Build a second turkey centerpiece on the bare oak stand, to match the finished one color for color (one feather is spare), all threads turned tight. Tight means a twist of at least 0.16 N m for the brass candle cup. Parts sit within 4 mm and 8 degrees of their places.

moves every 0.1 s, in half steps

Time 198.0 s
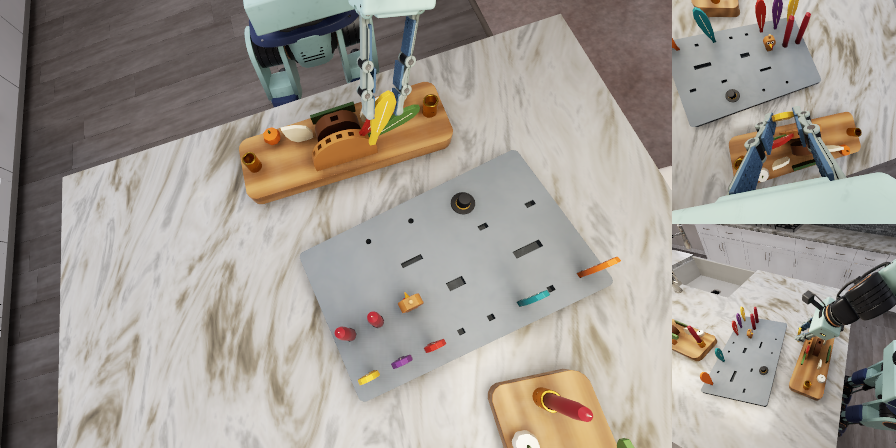C569 R498618340485586451408470474032e445516417

R470502547500504507500e507486557
R475510532e491496520
R481514519e487500501
R489512509e494502499
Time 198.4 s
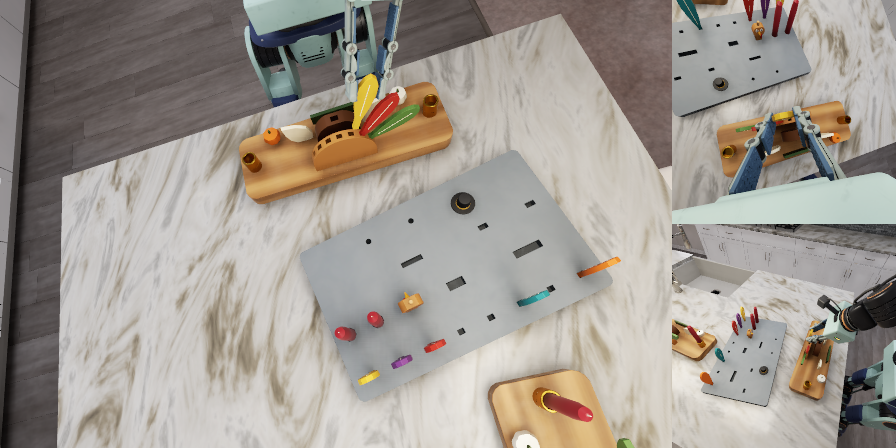C569 R493620347482585451409467476032e445514425

Re499502498
hold
hold
hold
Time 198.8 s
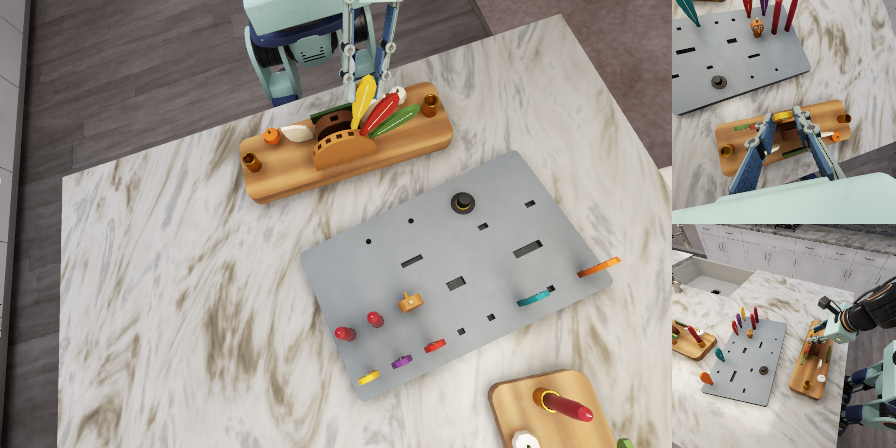C569 R492620347482585451409467476032e444514425

R499504498498500501500
R497508499
R497510499498500501500
R497510499498502501500
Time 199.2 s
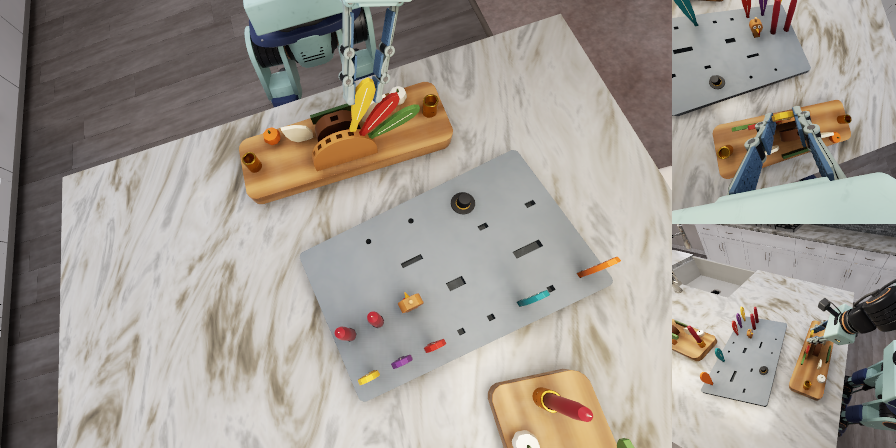C569 R492622347481585450409466477032e446514426

R497508499
R497510499
R494510499
R496510498
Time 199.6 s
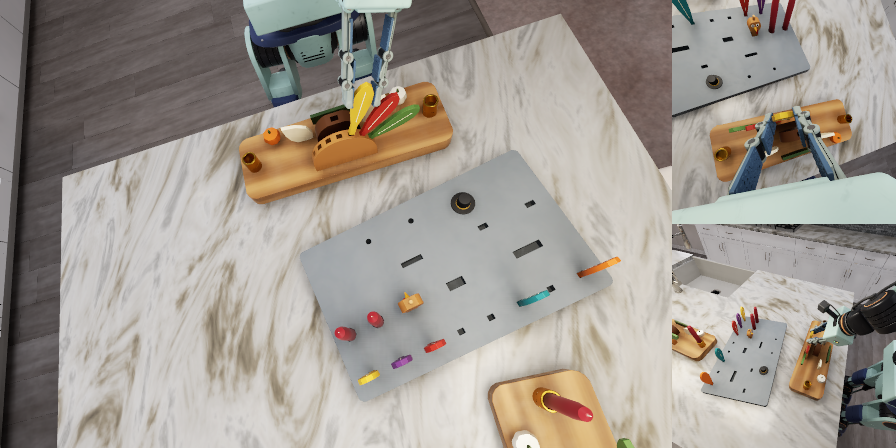C569 R491624347480584450409465477032e448514426

R497510499
R497512499
R494512499
R497510499
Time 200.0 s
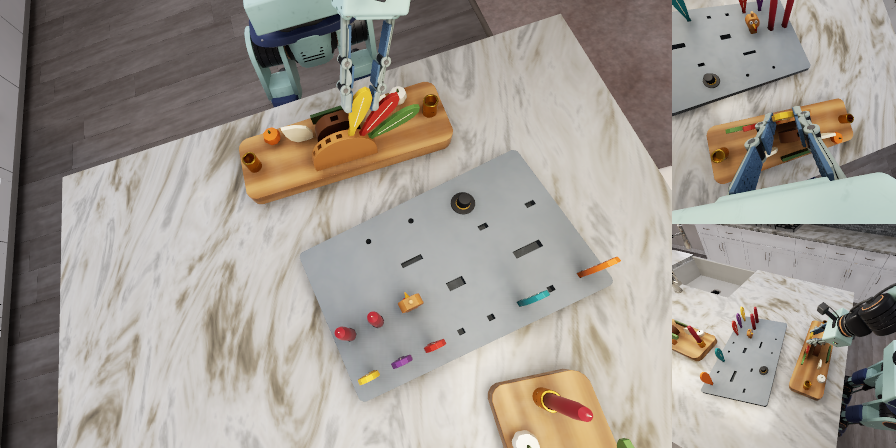C569 R490627347480584450409465477032e448514423

R497510499
R497510499
R496510498
R496510498500498500500
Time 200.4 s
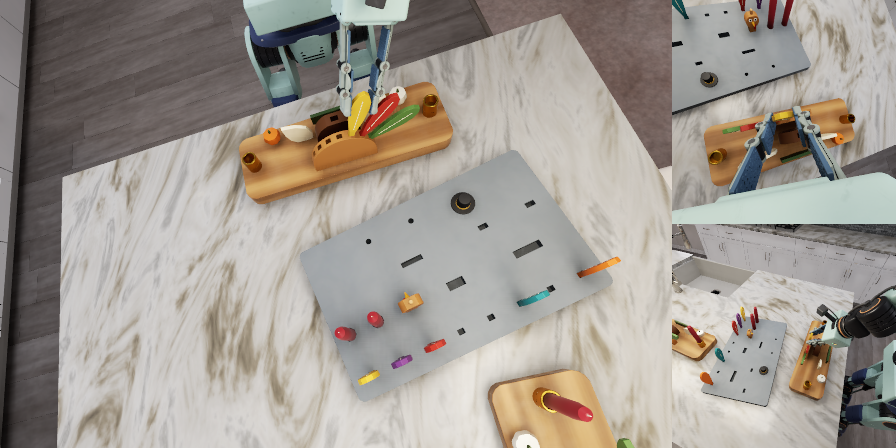C569 R489629347480584450409465477032e447514421

R497506499
hold
hold
hold
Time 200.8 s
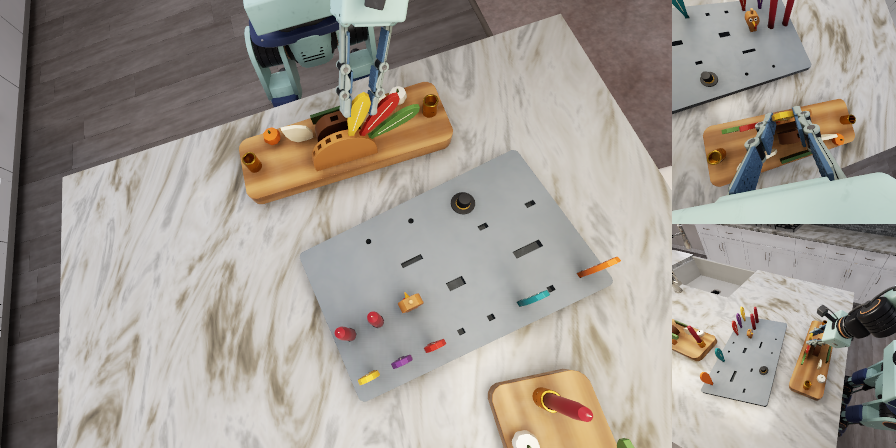C569 R489629347481584450409465477032e447514421

R500502500500500500510
R500502500500500500506
hold
R500500500
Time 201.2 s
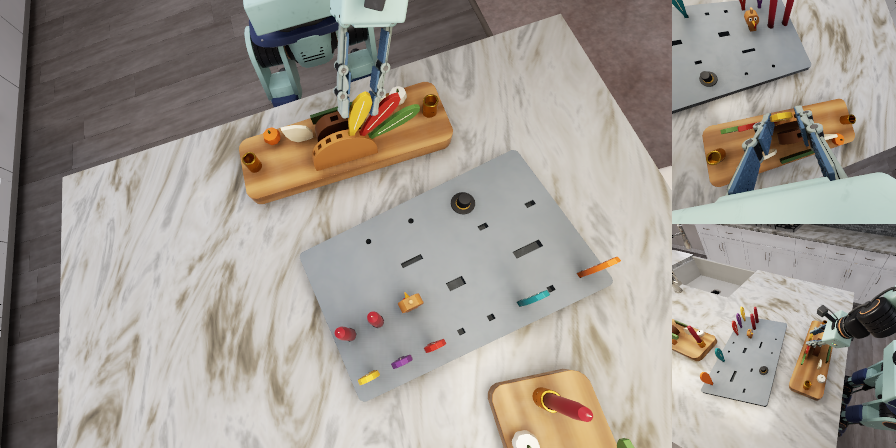C569 R489629347481584450409465477039e447515421

R503492501
R508478502
R514458500e499496524
R518440496e482498516
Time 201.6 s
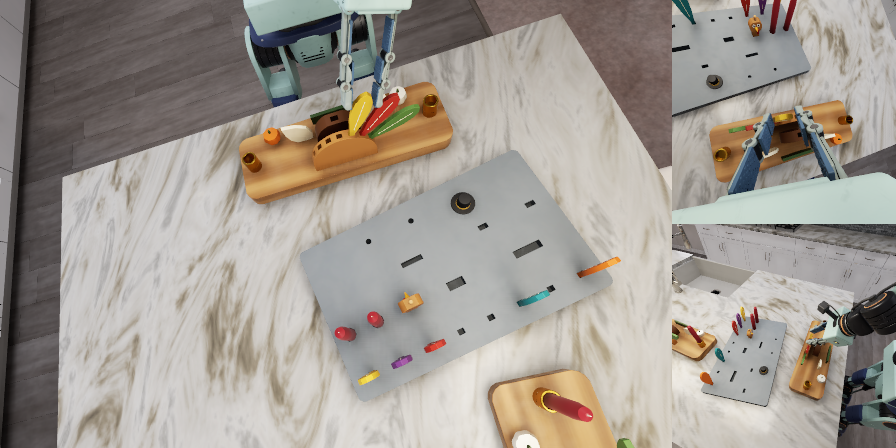C569 R492623347481584450409465477039e448514425

R514432482501500497500
R507428458500498493500
R498438433498494489504
R487466411497494488500
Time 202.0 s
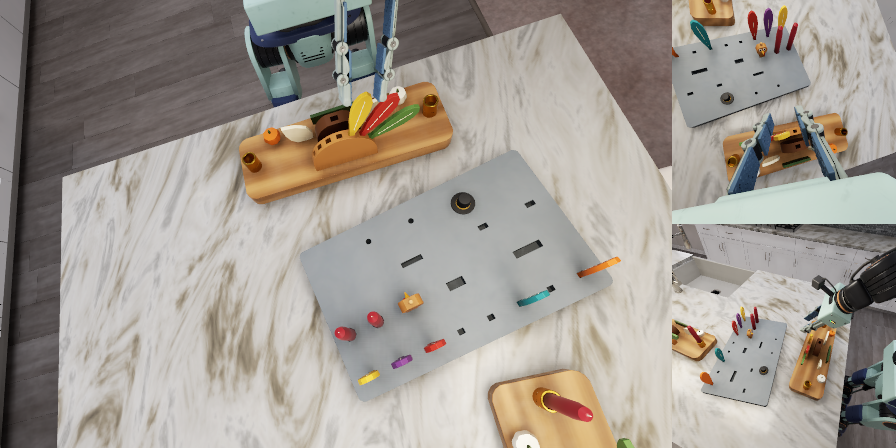C569 R492609336487585449408471474043e438515422

R484492402497494488500
R484508399494492487500e468522445
R482518398493492485500e459530434
R481524397495492484500e457538430
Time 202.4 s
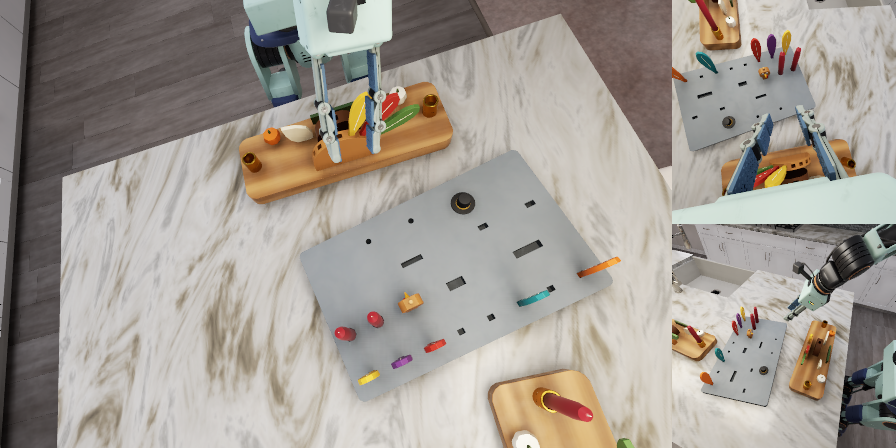C569 R488611315498585447407479470043e431520410

R482528398496492486500e458544429
R483532400494492487500e461548433
R483534400493492485500e461554433
R482534403493494485500e463558436
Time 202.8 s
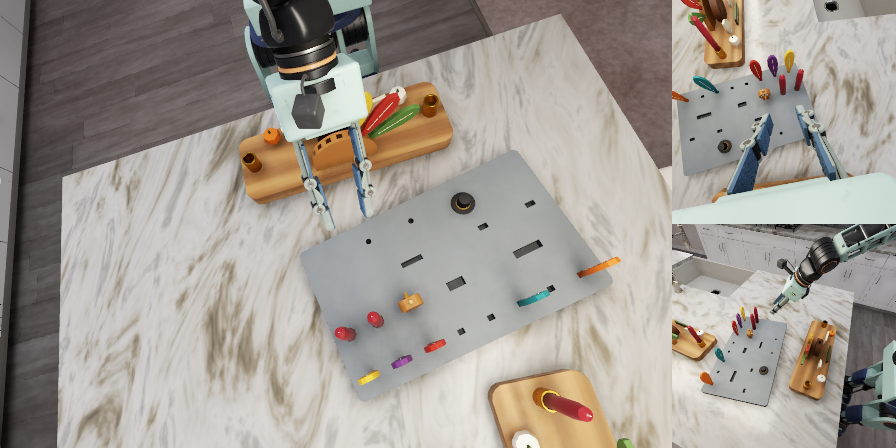C569 R485617293510583445407488465043e422531395

R484538402494494487500
R488542404495494489500
R491544406495494489500
R494548407494494490500e483576438
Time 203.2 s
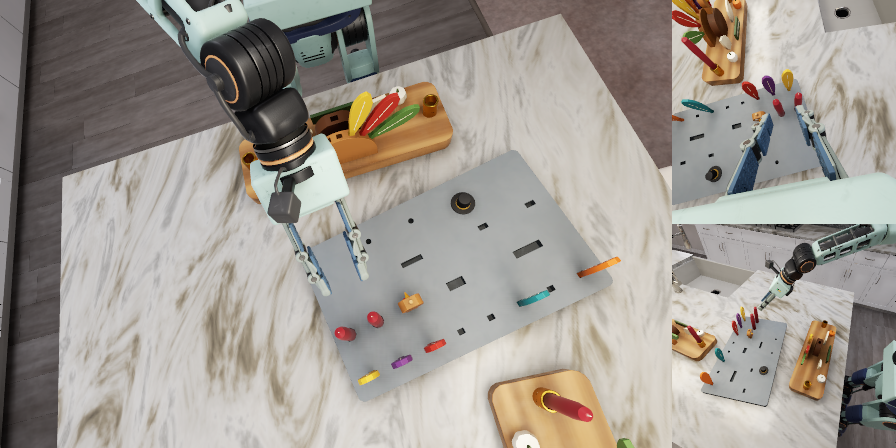C569 R482626273519580443408495462043e416545380

R498554409494494490500
R503562411495496492500
R509562419496496493500
R513560433497498495500
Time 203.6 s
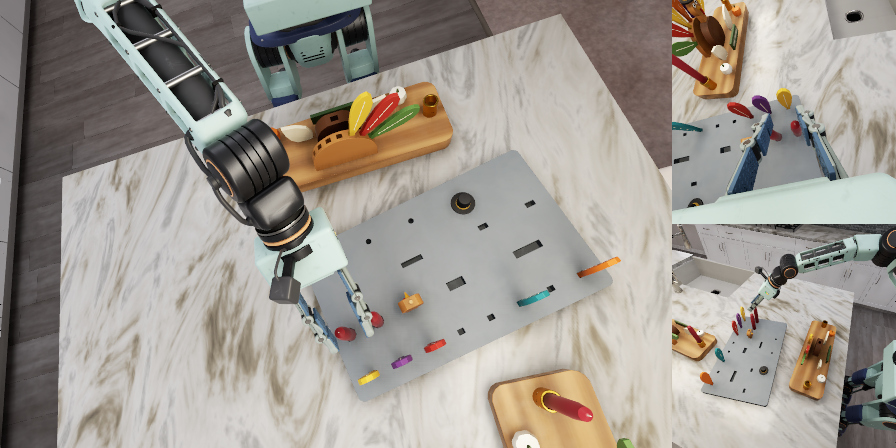C569 R483638255526578442409499458043e416562367

R512554448
R512538467497500499500
R510524482
hold
